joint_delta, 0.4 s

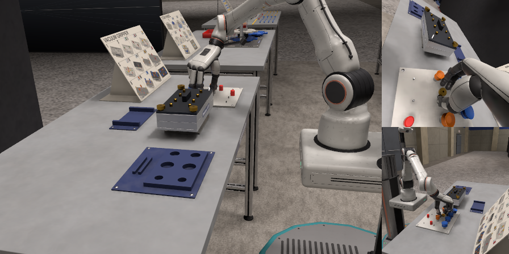R joints 42 28 88 14 87 -136, 558 -274 21, 0 0 -100, 59 81 0, 31, tips 21 40 177, 34 93 178, 9 93 178, -14 57 94, -30 56 85. Torso joints 374. Base. Camera 251 1203 468, 23 -90 -37, -97 -23 -4

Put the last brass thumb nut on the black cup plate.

R500500502502497498491t500504500i500496500m500495500r500500500l500500500
